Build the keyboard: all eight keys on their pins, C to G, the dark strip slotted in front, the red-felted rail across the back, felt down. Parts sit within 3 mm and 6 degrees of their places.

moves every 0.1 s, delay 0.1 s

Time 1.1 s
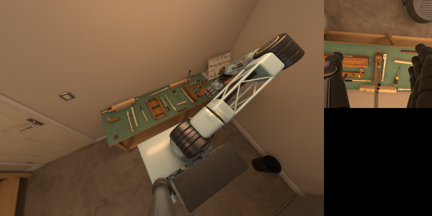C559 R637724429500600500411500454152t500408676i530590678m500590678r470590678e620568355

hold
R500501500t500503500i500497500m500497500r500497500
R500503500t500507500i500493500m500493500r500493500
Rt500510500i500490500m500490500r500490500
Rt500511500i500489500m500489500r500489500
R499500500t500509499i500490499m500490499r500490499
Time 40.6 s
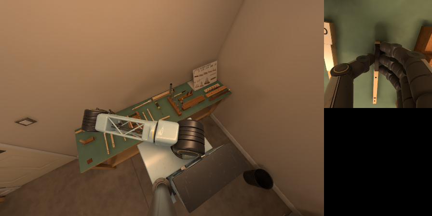C559 R377798371504600502587495549006t500483676i530512678m500512678r470512678e412635313

Rt500519491m500490496
Ri500490496
R500499500r500490496
R500492500500499500500t500518492
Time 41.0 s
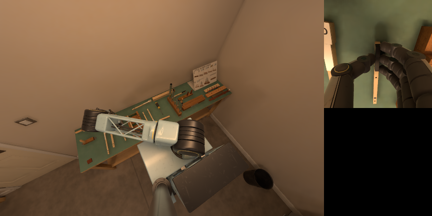C559 R377798371504600503587495549005t500484675i530512678m500512678r470512678e412635313

R501485500500497500500
R501482500499490500500
R501484500499484500500
R502486500499481500500
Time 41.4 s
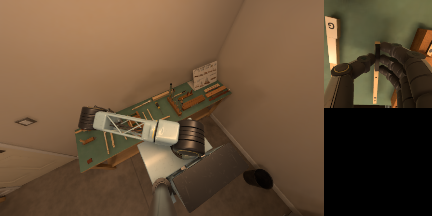C559 R378792371504600503580495560005t500484675i530512678m500512678r470512678e411628314

R502485499499481500500
R503485499498481500500e502482508
R504486499498481500500e502483506
R506486499499481500500e503481510
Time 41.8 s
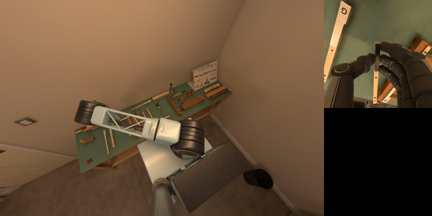C559 R379785371503600502559497581005t500484675i530512678m500512678r470512678e412619317

R507486499499481500500e504480511
R507487499499481500500
R508488498499481500500
R508488498499481500500
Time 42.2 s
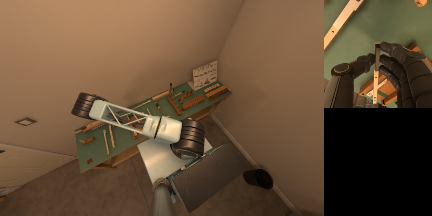C559 R382780370502600502533498594005t500484675i530512678m500512678r470512678e414610322

R509489497499481500500
R511489497499481500500
R511490497499481501500
R511491497498481501500
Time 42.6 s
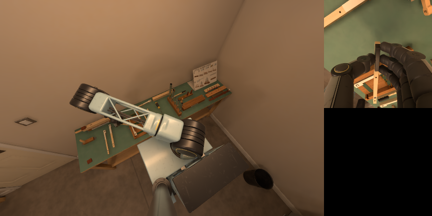C559 R386775369501600501505499600005t500484675i530512678m500512678r470512678e417602328

R512491498499481500500
R513492498499481500500
R512493496499481500500
R513494497500481501500
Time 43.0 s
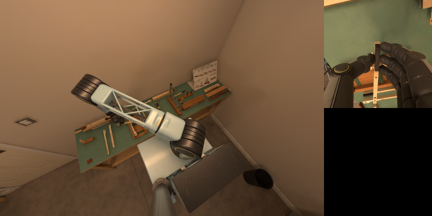C559 R391772368500600500476500597005t500484675i530512678m500512678r470512678e422596335

R513494497500481501500
R513494497499481501500
R514496496499481500500
R515497497500482500500
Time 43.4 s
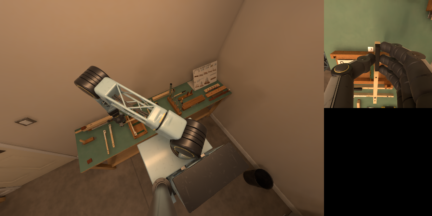C559 R397770366499600499449500586005t500484675i530512678m500512678r470512678e426591341

R513496496500482501500
R514497496500481501500
R514498497500481501500
R515499497500481501500
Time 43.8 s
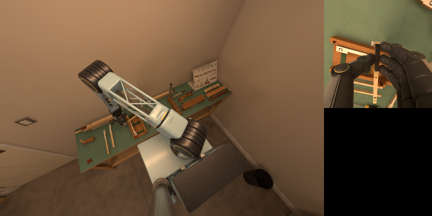C559 R403769365497600499427499568005t500484675i530512678m500512678r470512678e430588347

R514499496500481501500
R514500496500481500500
R514500497500481500500
R514501497500481501500
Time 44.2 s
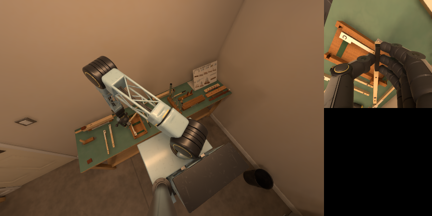C559 R409769363497600498410498544005t500484675i530512678m500512678r470512678e434587352

R514502497500481501500
R515503497500481501500
R514504496500481501500
R513505496501481501500
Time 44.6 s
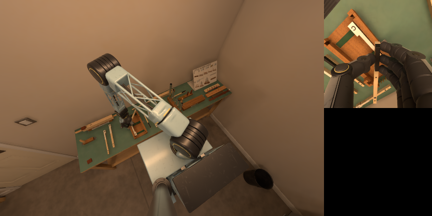C559 R415770362496600497401496517005t500484675i530512678m500512678r470512678e437587357

R513505497501481501500
R513506497501481501500
R512508497501481502500
R510510498501481502500
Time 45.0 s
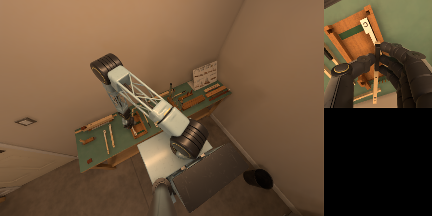C559 R420773360494600498401494487005t500484675i530512678m500512678r470512678e438589359

R509511498501481501500
R507512498501481501500
R504513498501482501500
R503515500500488501500
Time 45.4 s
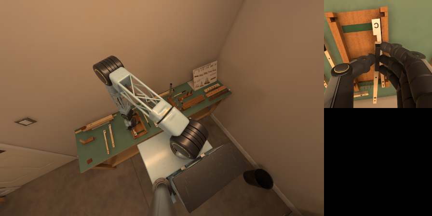C559 R423778359493600497409493460005t500484675i530512678m500512678r470512678e438594360

R501514500500495501500
R500508500
R500503499
hold
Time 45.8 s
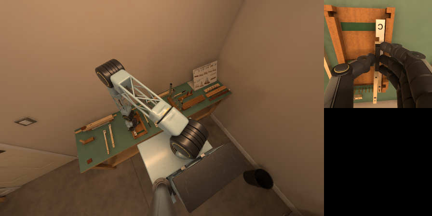C559 R423783359493600496411492456005t500484675i530512678m500512678r470512678e437598362

R500500501500499500500
hold
R501499500
R501499499
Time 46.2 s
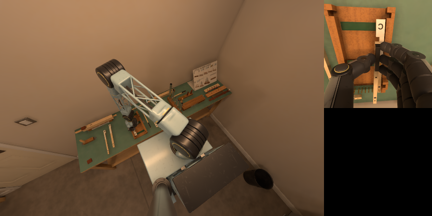C559 R423783359493600496411492455005t500484675i530512678m500512678r470512678e438598362

R500502499501499500500
R500504498501498500500
R500505497
R500505499
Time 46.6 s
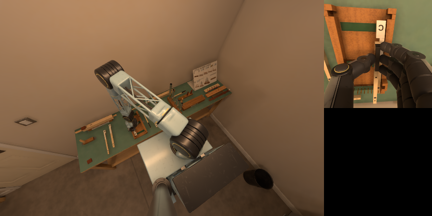C559 R424784359493600497412492453005t500484675i530512678m500512678r470512678e436599360

R500505500
R500505500
R500505500
R500505500
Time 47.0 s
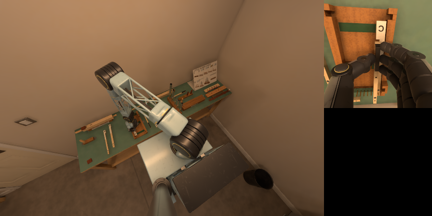C559 R423786359493600497412492453005t500484675i530512678m500512678r470512678e435602360

R500505500
R500505500
R500504500
R500504500m500491497
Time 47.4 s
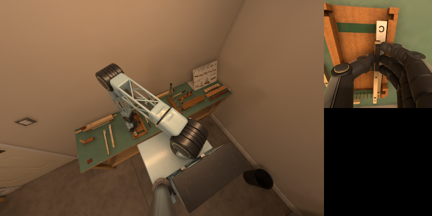C559 R423789359493600497412492453005t500484675i530512678m500512678r470512678e435604360

R501505500
R501506500
hold
R500501500
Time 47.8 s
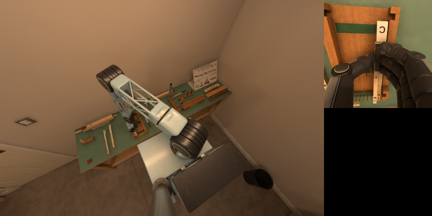C559 R423791359493600497412492453005t500484675i530512678m500512678r470512678e435606360

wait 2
R500499500t500512495i500493497m500494498r500493497
Rt500503499i500498499m500499499r500498499
R500499500t500499500i500501500m500501500r500501500
hold
Rt500499500i500501500m500501500r500501500
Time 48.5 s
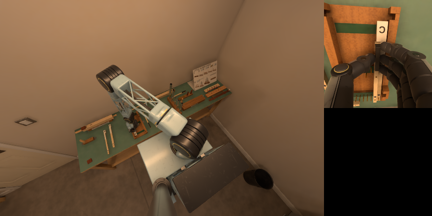C559 R423790359493600497412492453008t500482676i530513678m500513678r470513678e435606360

Ri500501500m500501500r500501500
Rt500497500i500504500m500504500r500503500
Ri500503500m500503500
Ri500503500m500503500r500503500
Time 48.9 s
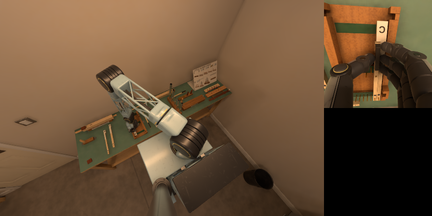C559 R423790359493600497412492453012t500480676i530515678m500516678r470515678e435606360

R500498500t500499500
R500491501500501499500t500499500i500503500m500503500r500503500
R500484505500504499500
R500482515500510500500
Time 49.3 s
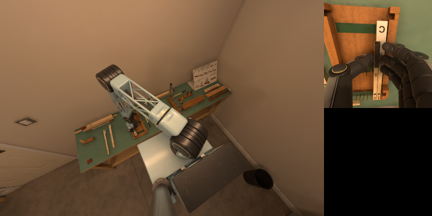C559 R423788359494600497411493454016t500479676i530518678m500518678r470518678e435602360

R500484527500516499500
R500489534499519499500
R499492535499519499500
R499495536500519499500
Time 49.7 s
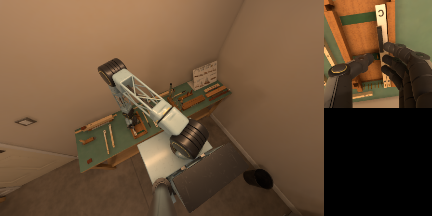C559 R423782371494600498403494477018t500478676i530520678m500520678r470519679e443598368

R499496536500519499500
R499498536500519500500
R499498536500519500500
R500499536500519499500
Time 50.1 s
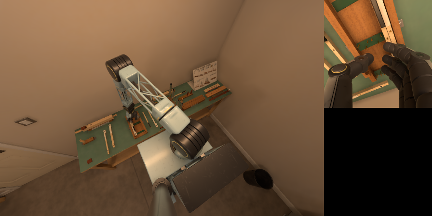C559 R423781386495600500400495505018t500478676i530520678m500520678r470519679e449599374

R499500535500519499500
R499501535500519500500
R499502536501519500500
R500503536501519500500
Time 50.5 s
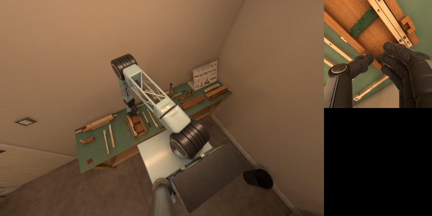C559 R422781402496600501406496534018t500478676i530520678m500520678r470519679e453602378

R499504535500519500500
R499505536500519500500
R499506536501519500500
R499508535501519500500e498518501
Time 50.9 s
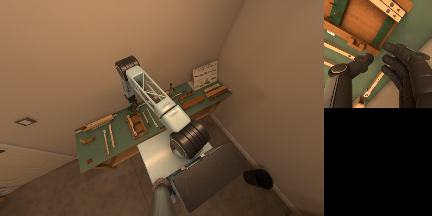C559 R422783417497600502420496559018t500478676i530520678m500520678r470519679e454608381

R499510533501519500500
R500516530501519500500
R500521526501517501500
R499521515501511501500
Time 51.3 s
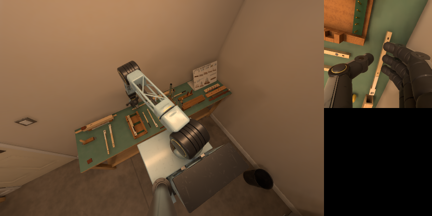C559 R422789431498600503440496580018t500478676i530520678m500520678r470519679e454620382

R500518505501506500500
R500511501
hold
hold
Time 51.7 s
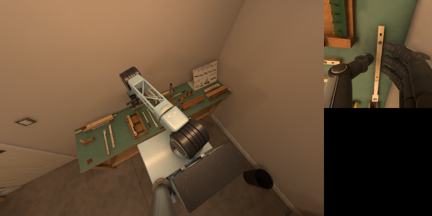C559 R422795434498600504447496584018t500478676i530520678m500520679r470519679e454626382

hold
R497501501500501500500
R495504503500503500500
R497507502
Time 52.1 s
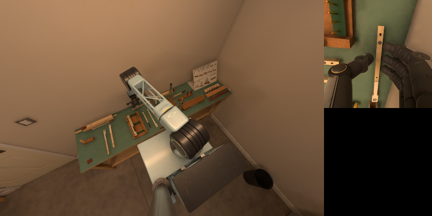C559 R421795434498600504447495585018t500478676i530520678m500520679r470519679e453627381

R500509500t500502500i500497500m500497500r500497500
R501510500t500505500i500494500m500494500r500494500
R500509500
R500505500t500505500i500494500m500494500r500494500
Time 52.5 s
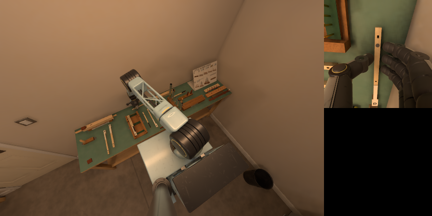C559 R420799435498600504449495586013t500481676i530516679m500516679r470516679e453631381

Rt500500499i500494500m500494500r500498500
Rt500505498i500497498m500497498r500497498
Rt500512495i500494497m500494497r500494497
Rt500520492i500492496m500492496r500491496
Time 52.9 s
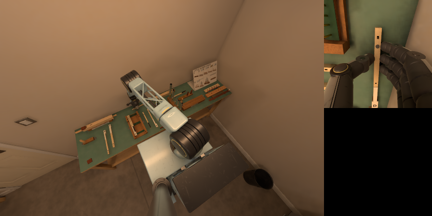C559 R420800435498600504449495586009t500481676i530513678m500513679r470514678e453632381

Rt500521491i500491496m500491496r500490496
hold
hold
R500492500500501500500m500490496
R499484498500503500500t500519492
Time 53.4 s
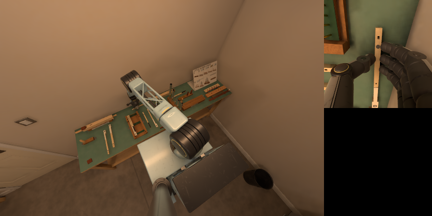C559 R420800435498600504449495586007t500483676i530513678m500513678r470514678e453631381

R498479495500509500500
R498479490499516500500
R498479488499519500500
R498481487500519499500
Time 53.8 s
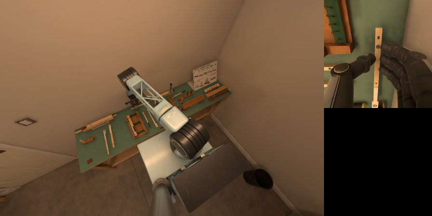C559 R420791432498600504464495593007t500483676i530513678m500513678r470514678e449621378

R497482486500519499500
R497482485500519499500
R497483484499518499500
R497485483499518499500
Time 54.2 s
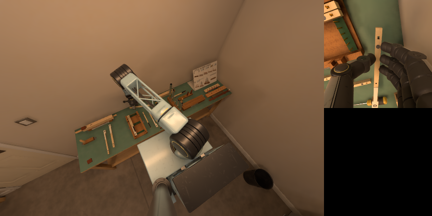C559 R418784426500600505492495600007t500483676i530513678m500513678r470514678e443612371

R496487481500519499500
R495488480500519499500
R495490480500518499500
R497492479500518499500
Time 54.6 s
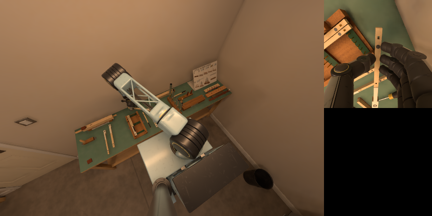C559 R417778417502600504520496598007t500483676i530513678m500513678r470514678e437606363

R496493479500519499500
R495495477501519499500
R496498477501518499500
R495500477500518500500
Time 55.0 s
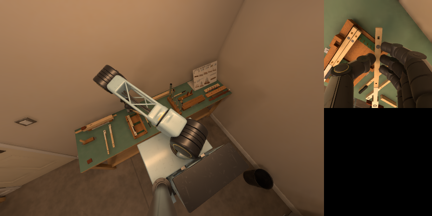C559 R415775408504600504547494588007t500483676i530513678m500513678r470514678e430604353

R496502478500518499500
R496504478501518499500
R496507477501519499500
R496508479501519499500
